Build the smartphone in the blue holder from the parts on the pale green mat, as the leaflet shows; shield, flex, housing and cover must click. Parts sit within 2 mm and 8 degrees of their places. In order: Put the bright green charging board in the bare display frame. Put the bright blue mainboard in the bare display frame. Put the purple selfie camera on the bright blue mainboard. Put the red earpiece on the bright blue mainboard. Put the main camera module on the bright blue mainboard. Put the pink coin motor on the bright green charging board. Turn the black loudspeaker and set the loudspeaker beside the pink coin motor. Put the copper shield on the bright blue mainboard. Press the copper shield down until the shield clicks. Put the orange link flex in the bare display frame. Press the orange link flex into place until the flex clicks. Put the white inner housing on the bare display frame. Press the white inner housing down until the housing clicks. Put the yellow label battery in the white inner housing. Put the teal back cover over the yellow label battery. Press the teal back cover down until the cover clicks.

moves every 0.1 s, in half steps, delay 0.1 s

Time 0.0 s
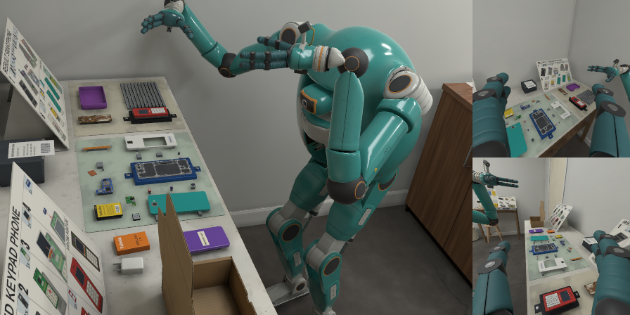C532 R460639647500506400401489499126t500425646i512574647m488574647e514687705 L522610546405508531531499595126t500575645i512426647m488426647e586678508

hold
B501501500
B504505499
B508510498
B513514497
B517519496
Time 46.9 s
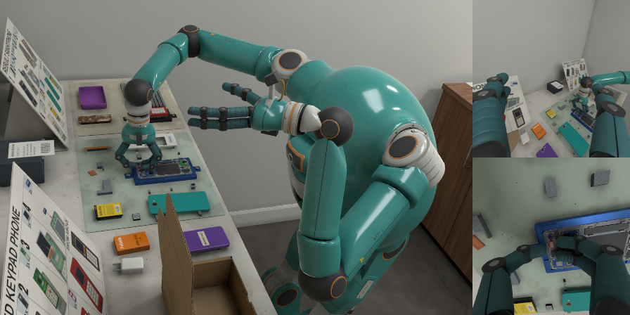C532 R452706551500600499598500519013t500485630i512515631m488514631e481636620 L500610473408508539539499592126t500575645i512426647m488426647e560678428

R500484500i500499500
R500486500
R500490500
Ri500499500
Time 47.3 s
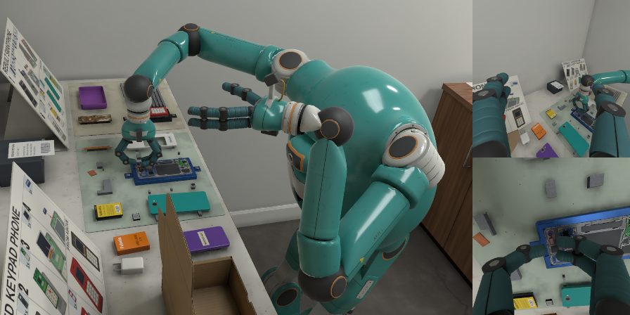C532 R452703551500600499598500519013t500484630i512515631m488514631e481635620 L500610473408508539539499592126t500575645i512426647m488426647e560678428

hold
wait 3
R500492500t500499500i500501500m500501500
R504486499499500504500
R525486493493500521500e515478524
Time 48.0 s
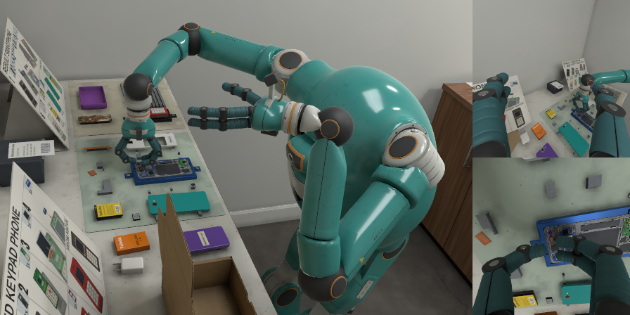C532 R452701551500600498598501519013t500484630i512515631m488514631e481635620 L500610473408508539539499592126t500575645i512426647m488426647e560678428

R549492484487498537500
R580498473486494532500
R604504462487490518500
R609506456501490492500
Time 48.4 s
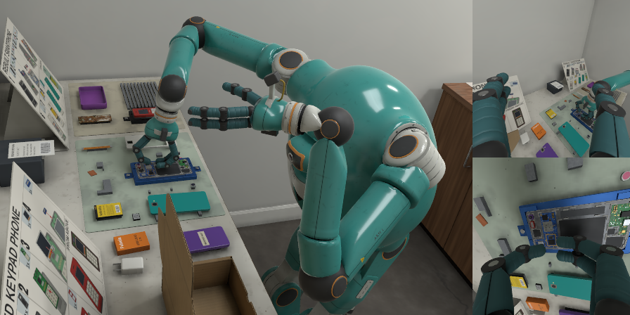C532 R465700546478597489595523521014t500484630i512515631m488515631e484631626 L500610473408508540540499592126t500575645i512426647m488426647e560678429

R607510456514490468500
R594512460517490466500e465520431
R575514470513492476500e474516440
R545516484
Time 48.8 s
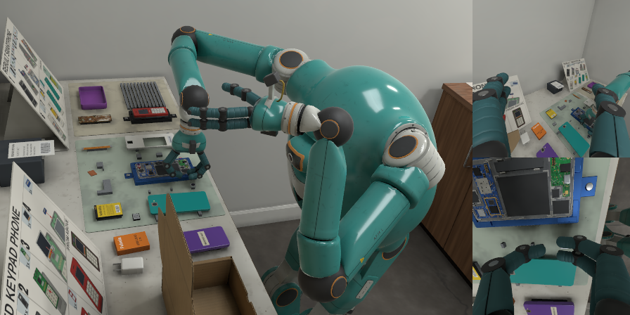C532 R487702538496600496596505529015t500484630i512515631m488515631e478635615 L500610472408508539539499592126t500575645i512426647m488426647e560678429

R519514493
R506508497500500498500
hold
hold
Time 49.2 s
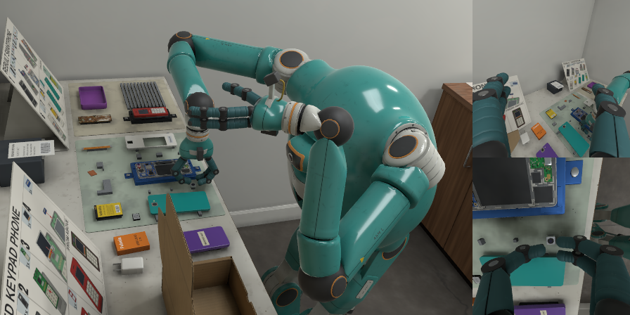C532 R492705536499600498596501530015t500484630i512515631m488515631e476638610 L500610473408508539539499592126t500575645i512426647m488426647e560678428

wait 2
R500508500
R500514500500502500500
R500514500
R500510500
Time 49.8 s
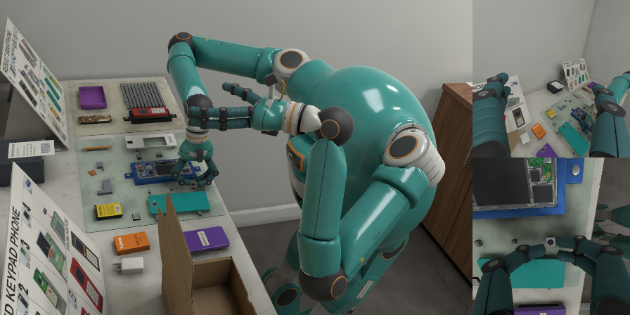C532 R492706536500600498596501529015t500484630i512515631m488515631e476639610 L500610473408508539539499592126t500575645i512426647m488426647e560678428

hold
hold
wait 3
Rt500506500i500495500m500495500
hold
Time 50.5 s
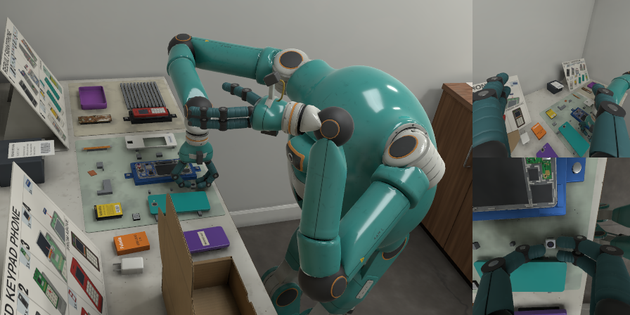C532 R492708536500600498596501529014t500484630i512515631m488515631e476639610 L500610473408508539539499592126t500575645i512426647m488426647e560678428

Ri500495500m500495500
Rt500499500i500499500m500494500
Rt500499499m500495500
Rt500501498m500499499
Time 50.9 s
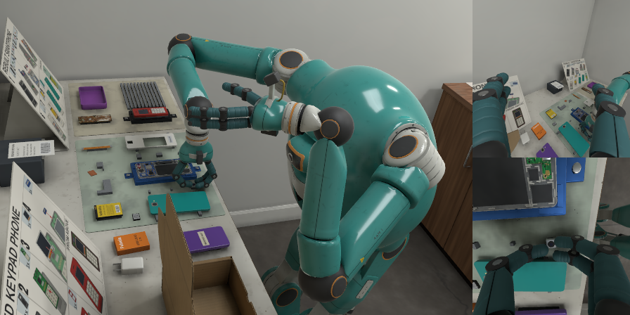C532 R492707536500600498596501529006t500487631i512512631m488508631e476639610 L500610473408508539539499592126t500575645i512426647m488426647e560678428

Rt500503498i500497499m500500499
Rm500500499
hold
hold
R498490500i500497498
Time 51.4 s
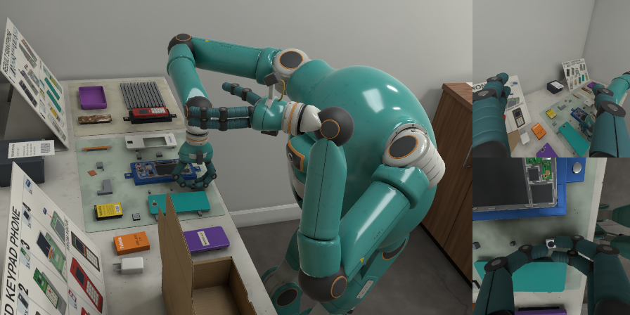C532 R492707536500600498596501529005t500487630i512512631m488507630e476639610 L500610473408508539539499592126t500575645i512426647m488426647e560678428

R496478501
R479474507497502504500
R458478512493504509500
R433484521487504522500
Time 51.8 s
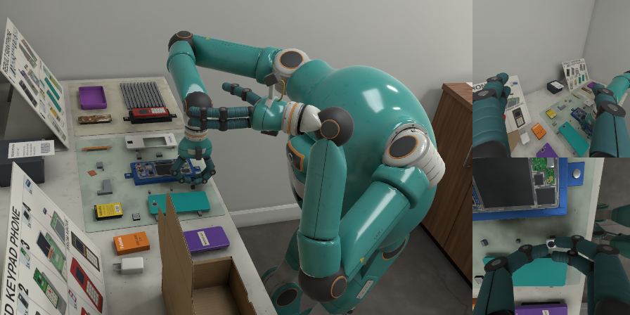C532 R490704537498600498596502528005t500487630i512512631m488507630e477637611 L500610472408508539539499592126t500575645i512426647m488426647e560678428

R409490530484506532500
R399494533488506527500
R397498532496506512500
R406504526508506485500
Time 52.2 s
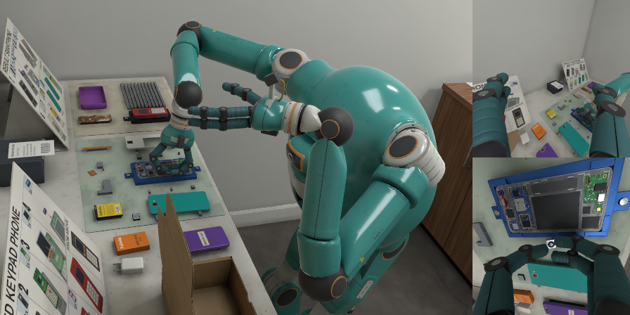C532 R471701542480597489595522523005t500487630i512512631m488507630e482633623 L500610473408508540540499592126t500575645i512426647m488426647e560678428

R421510520517504464500
R452512510514502470500
R481512504508500483500e487504476
R496506501503500494500
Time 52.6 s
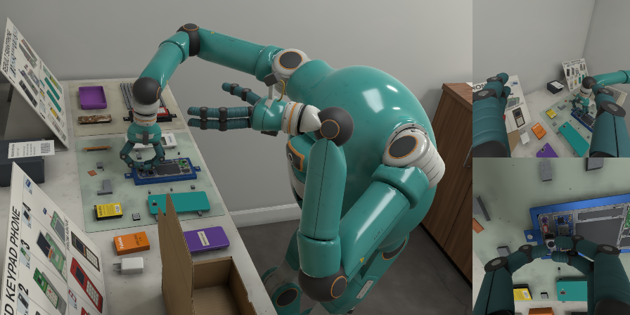C532 R455703547497600497598503521005t500487630i512512631m488507630e480635619 L500611472408508539539499592126t500575645i512426647m488426647e560678428

hold
hold
hold
hold
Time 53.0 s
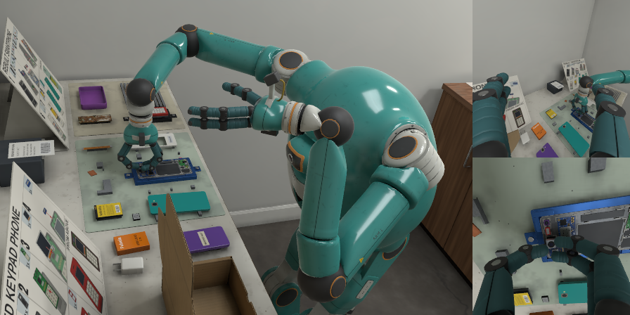C532 R454704547500600498598501521005t500487630i512512631m488507630e479635618 L500610472408508539539499592126t500575645i512426647m488426647e559677428

hold
R500506500
R500510500500498500500
R500510500
R500506500
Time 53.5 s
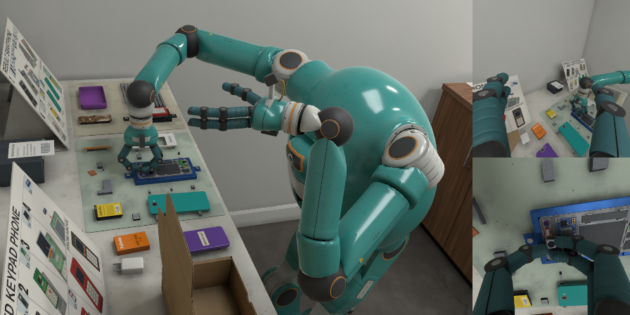C532 R454705547500600498598501522005t500487630i512512631m488507630e479635617 L500610473408508539539499592126t500575645i512426647m488426647e559678428

hold
hold
hold
hold
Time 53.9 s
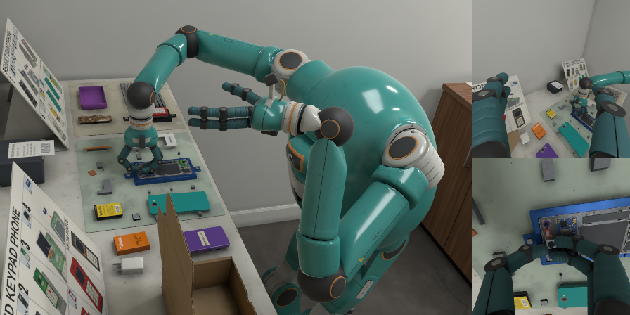C532 R454705547500600498598501522005t500487630i512512631m488507630e479636617 L500610473408508539539499592126t500575645i512426647m488426647e559678428

hold
Rt500501500i500498499
Rt500501500i500499500
Rt500498500i500502500m500502500
Rt500497500i500503500m500503500
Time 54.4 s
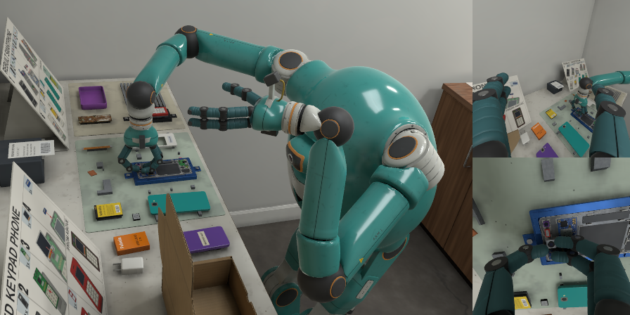C532 R454705547500600498598501522005t500487630i512512631m488507630e479636617 L500610473408508539539499592126t500575645i512426647m488426647e559678428

Rt500496500i500504500m500504500
Rt500498500i500501500m500506501
hold
hold
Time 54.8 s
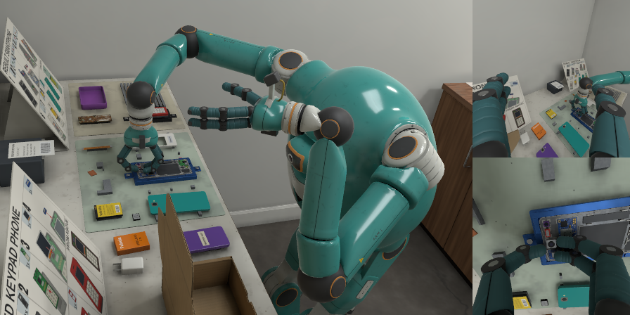C532 R454705547500600498598501522013t500484630i512515631m488512630e479636617 L500610473408508539539499592126t500575645i512426647m488426647e559678428

R500496500m500502500
R500488500
R500484500
R500486500
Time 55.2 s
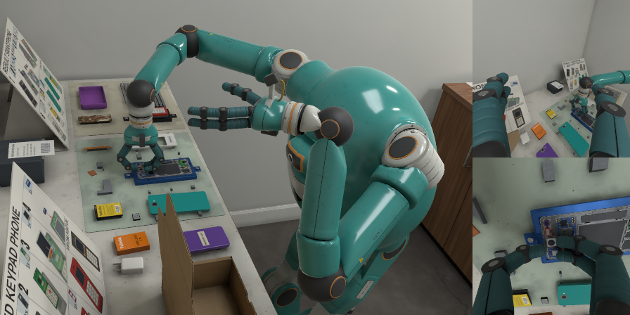C532 R454704547500600498598501522014t500484630i512515631m488514631e479635618 L500610473408508539539499592126t500575645i512426647m488426647e559678428

R500490500
hold
hold
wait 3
R500490500t500501500m500499500
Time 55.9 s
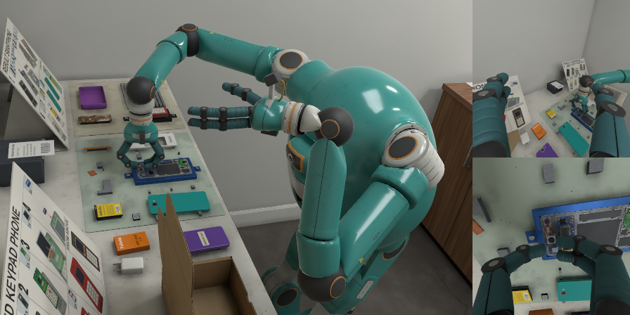C532 R454702547500600498598501522014t500484630i512515631m488515631e480634618 L500610473408508539539499592126t500575645i512426647m488426647e559678428

R502482502500496502500
R505482507499482506500
R511488512499464510500
R518494519498442514500
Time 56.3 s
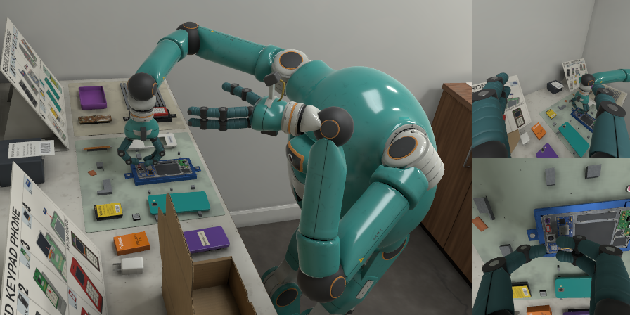C532 R455699547498600498596503528013t500485630i512515631m488514631e480633619 L500610472408508539539499592126t500575645i512426647m488426647e559678428

R523498523501422520500
R527502528505412525500
R528504528506408527500
R528504528511410524500e531478539
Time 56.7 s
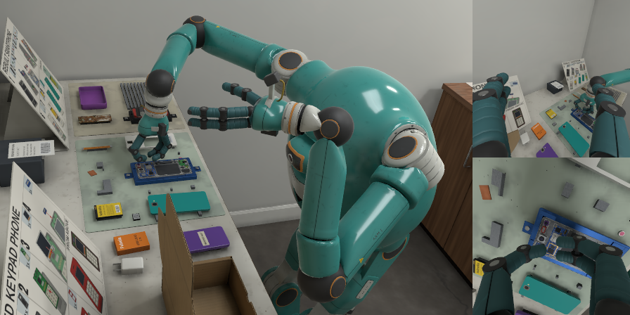C532 R459699552485599494566515573012t500485630i512515631m488514631e485630627 L500610473408508540540499592126t500575645i512426647m488426647e559678428

R527504528518410519500e526478530
R525504526521410509500
R525506528524410501500
R525506528525410495500
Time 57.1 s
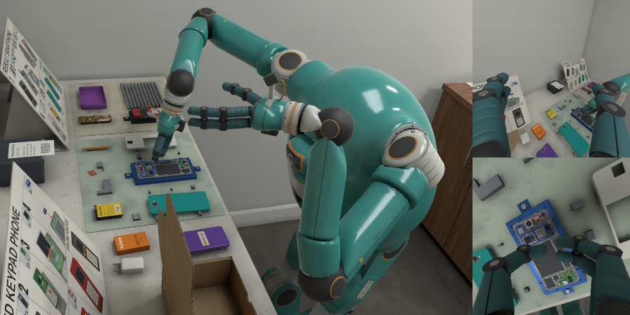C532 R464700558475597492503509600012t500485630i512515631m488514631e491626635 L500610473408508539540499592126t500575645i512426647m488426647e560678428

R523506527524410489500
R523504527522408487500
R523504527518406484500
R523506525514406486500
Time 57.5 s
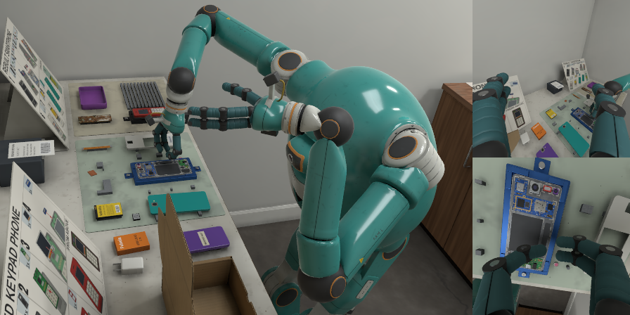C532 R470701564485599496438494579012t500485630i512515631m488514631e494625638 L500610473408508539539499592126t500575645i512426647m488426647e560678428

R523506525512406487500
R523508527507408491500
R525510528505410495500
R523514523502422498500
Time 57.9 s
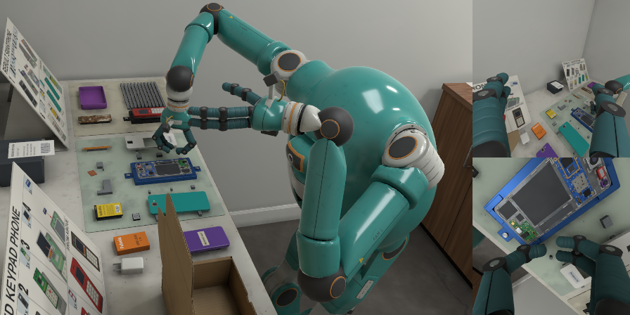C532 R475702570496600499402496520012t500485630i512515631m488514631e497624640 L500610472408508539540499592126t500575645i512426647m488426647e560678428

R516516516502438500500
R509516511502462500500
R503514505500482500500
R502510502500494500500
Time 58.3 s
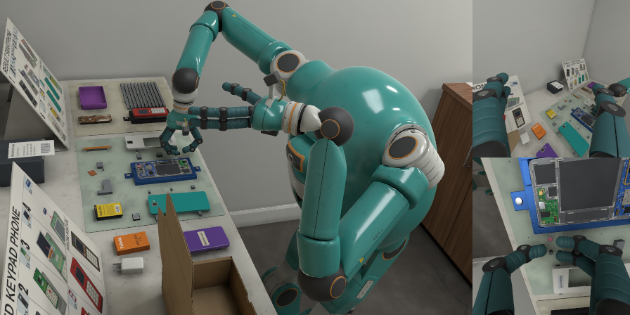C532 R479706574497600499404496473012t500485630i512515631m488514631e500623643 L500610473408508539540499592126t500575645i512426647m488426647e560678428

hold
hold
hold
hold
R498506498e495496493
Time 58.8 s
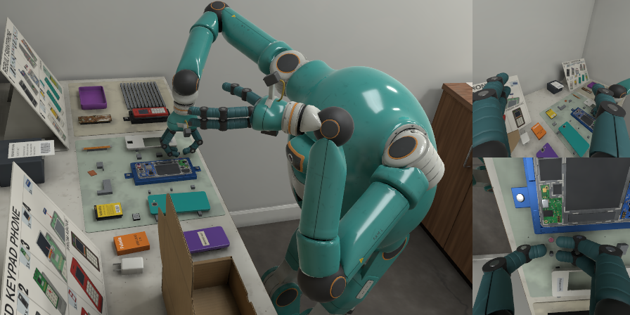C532 R479707575497600499404496471012t500485630i512515631m488514631e500623643 L500610473408508539539499592126t500575645i512426647m488426647e559678428

R498514500
R498516500
R502516502
R500510500
